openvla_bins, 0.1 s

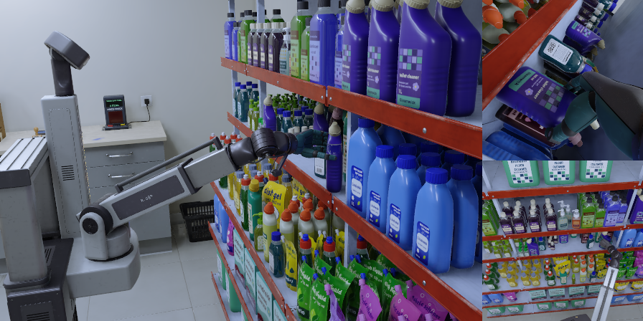R 279 -23 1478, 97 22 -13, 19 -27 94, 83, tips 16 -1 123, 21 98 121, 4 97 123, -13 98 119, -28 96 101. Base. Camera 832, -4 -96 -27

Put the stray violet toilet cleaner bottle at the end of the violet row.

128 126 127 128 128 128 187 128 128 128 128 128 128 128 128 128 128 128 128 128 128 128 128 128 128
